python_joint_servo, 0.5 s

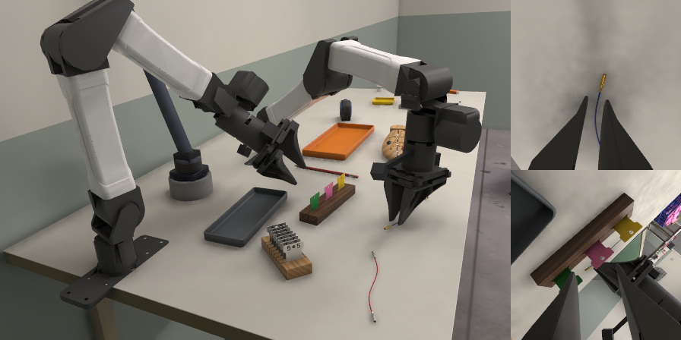R joints 70 -4 134 9 129 79, 258 26 72, 77 25 -59, 14 83 54, 40. L joints 29 59 41 80 86 92, 466 8 17, -4 -6 -100, -89 46 1, 17. Camera 589 -733 409, -46 81 -37, 88 47 -7
right.servo_j([1.220, -0.062, 2.338, 0.160, 2.255, 1.377])
right.gripper.move(0.040)
left.servo_j([0.512, 1.029, 0.717, 1.404, 1.500, 1.606])
left.gripper.move(0.017)

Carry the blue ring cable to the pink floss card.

left.servo_j([0.517, 1.028, 0.736, 1.386, 1.498, 1.616])
left.gripper.move(0.000)
